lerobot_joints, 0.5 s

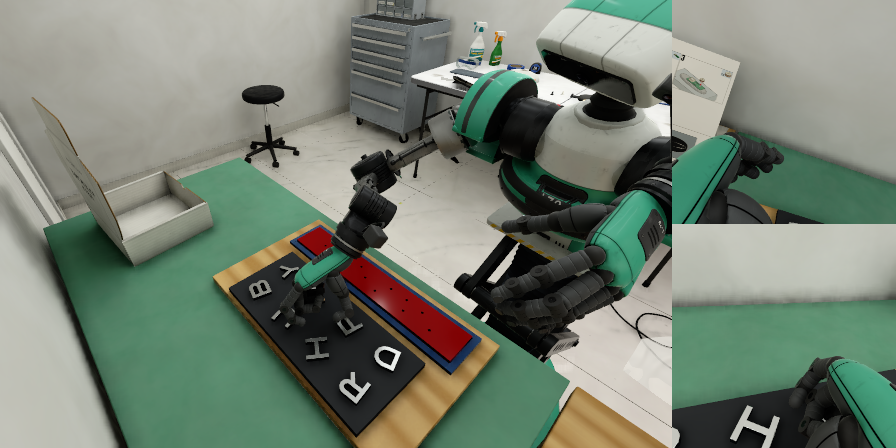R joints 55 36 -45 109 27 -82 85, 597 -108 63, 22 40 -89, 88 -48 0, 29, tips 16 16 107, 16 77 108, 6 44 74, -10 40 66, -22 39 60. L joints 74 52 -33 138 -126 89 -63, 471 93 305, 40 -71 -58, -86 -51 4, 96, tips 15 12 123, 21 -106 124, 4 -106 125, -13 -107 122, -28 -104 102. Torso joints 217. Camera 786 207 573, -46 -64 -62, -81 59 -1
{"right_j1.pos": 54.7, "right_j2.pos": 35.8, "right_j3.pos": -44.6, "right_j4.pos": 108.8, "right_j5.pos": 26.8, "right_j6.pos": -82.1, "right_j7.pos": 85.3, "right_grip.pos": 30, "right_thumb_x.pos": 16.0, "right_thumb_y.pos": 16.5, "right_thumb_z.pos": 106.9, "right_index_x.pos": 16.1, "right_index_y.pos": 77.4, "right_index_z.pos": 107.7, "right_middle_x.pos": 6.0, "right_middle_y.pos": 43.6, "right_middle_z.pos": 74.3, "right_ring_x.pos": -9.8, "right_ring_y.pos": 40.0, "right_ring_z.pos": 66.3, "right_little_x.pos": -21.7, "right_little_y.pos": 39.1, "right_little_z.pos": 59.9, "left_j1.pos": 73.5, "left_j2.pos": 52.4, "left_j3.pos": -33.3, "left_j4.pos": 137.5, "left_j5.pos": -125.7, "left_j6.pos": 88.8, "left_j7.pos": -63.4, "left_grip.pos": 100, "left_thumb_x.pos": 15.0, "left_thumb_y.pos": 12.0, "left_thumb_z.pos": 123.1, "left_index_x.pos": 21.1, "left_index_y.pos": -105.6, "left_index_z.pos": 124.2, "left_middle_x.pos": 4.0, "left_middle_y.pos": -106.2, "left_middle_z.pos": 125.3, "left_ring_x.pos": -12.6, "left_ring_y.pos": -106.9, "left_ring_z.pos": 121.5, "left_little_x.pos": -28.1, "left_little_y.pos": -104.4, "left_little_z.pos": 102.2, "t1.pos": 217.1}

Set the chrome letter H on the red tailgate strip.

{"right_j1.pos": 52.9, "right_j2.pos": 34.1, "right_j3.pos": -45.9, "right_j4.pos": 104.5, "right_j5.pos": 24.3, "right_j6.pos": -77.4, "right_j7.pos": 85.2, "right_grip.pos": 30, "right_thumb_x.pos": 16.1, "right_thumb_y.pos": 16.2, "right_thumb_z.pos": 106.5, "right_index_x.pos": 16.1, "right_index_y.pos": 77.6, "right_index_z.pos": 107.8, "right_middle_x.pos": 6.0, "right_middle_y.pos": 43.6, "right_middle_z.pos": 74.4, "right_ring_x.pos": -9.8, "right_ring_y.pos": 40.0, "right_ring_z.pos": 66.4, "right_little_x.pos": -21.5, "right_little_y.pos": 39.1, "right_little_z.pos": 60.0, "left_j1.pos": 73.5, "left_j2.pos": 52.5, "left_j3.pos": -33.3, "left_j4.pos": 137.5, "left_j5.pos": -125.6, "left_j6.pos": 88.8, "left_j7.pos": -63.4, "left_grip.pos": 100, "left_thumb_x.pos": 15.0, "left_thumb_y.pos": 12.0, "left_thumb_z.pos": 123.1, "left_index_x.pos": 21.1, "left_index_y.pos": -105.6, "left_index_z.pos": 124.2, "left_middle_x.pos": 4.0, "left_middle_y.pos": -106.2, "left_middle_z.pos": 125.3, "left_ring_x.pos": -12.6, "left_ring_y.pos": -106.9, "left_ring_z.pos": 121.5, "left_little_x.pos": -28.1, "left_little_y.pos": -104.4, "left_little_z.pos": 102.2, "t1.pos": 217.2}
